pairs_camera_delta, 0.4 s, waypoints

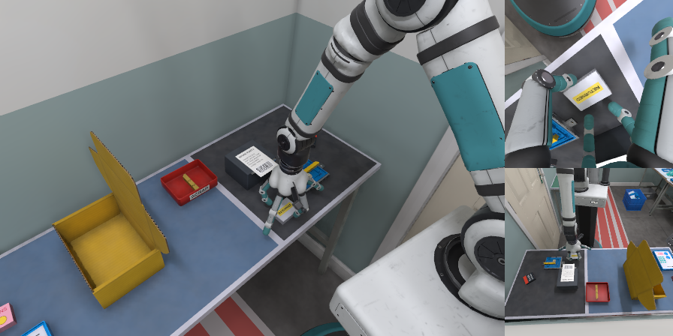R 92 102 946, -3 70 72, -68 -54 49, 70, tips 0 -43 147, 112 -36 129, 25 35 147, -25 35 147, -113 -36 129. Base. Camera 1582, 3 -70 -71

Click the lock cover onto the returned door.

position x=+0 y=+14 z=+15 rotation rx=+0.1 ry=+0.0 rz=+0.0 grip=+3 thumb thumb_x=+0 thumb_y=-1 thumb_z=+0 index index_x=+0 index_y=+0 index_z=+0 middle middle_x=+1 middle_y=+1 middle_z=+0 ring ring_x=-1 ring_y=+1 ring_z=+0 little little_x=+0 little_y=+0 little_z=+0 | base forward=+0 left=+0 turn_left=+0.0
